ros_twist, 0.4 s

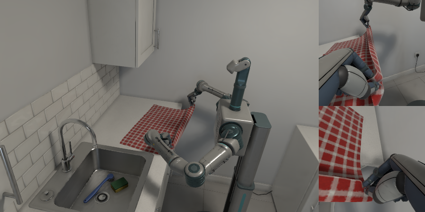R 286 -535 998, -17 -3 -99, 78 -62 -11, 0, tips 17 43 122, 26 49 119, 7 49 124, -8 28 65, -17 31 56. L 394 53 987, -46 -20 -86, -2 98 -21, 0, tips 14 -40 123, 18 -51 120, 6 -50 124, -8 -29 64, -17 -31 56. Camera 317 1232 1881, 12 -88 -47, -98 -17 5

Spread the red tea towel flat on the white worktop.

right_twist: {linear: {x: -0.071, y: 0.009, z: -0.070}, angular: {x: 0.10, y: 0.18, z: -0.05}}
right_gripper: {position: 0.000}
right_thumb: {thumb_x: 0.000, thumb_y: 0.000, thumb_z: 0.000}
right_index: {index_x: 0.000, index_y: 0.000, index_z: 0.000}
right_middle: {middle_x: 0.000, middle_y: 0.000, middle_z: 0.000}
right_ring: {ring_x: 0.000, ring_y: 0.000, ring_z: 0.000}
right_little: {little_x: 0.000, little_y: 0.000, little_z: 0.000}
left_twist: {linear: {x: -0.075, y: 0.011, z: -0.075}, angular: {x: 0.12, y: 0.08, z: -0.25}}
left_gripper: {position: 0.000}
left_thumb: {thumb_x: 0.000, thumb_y: 0.000, thumb_z: 0.000}
left_index: {index_x: 0.000, index_y: 0.000, index_z: 0.000}
left_middle: {middle_x: 0.000, middle_y: 0.000, middle_z: 0.000}
left_ring: {ring_x: 0.000, ring_y: 0.000, ring_z: 0.000}
left_little: {little_x: 0.000, little_y: 0.000, little_z: 0.000}
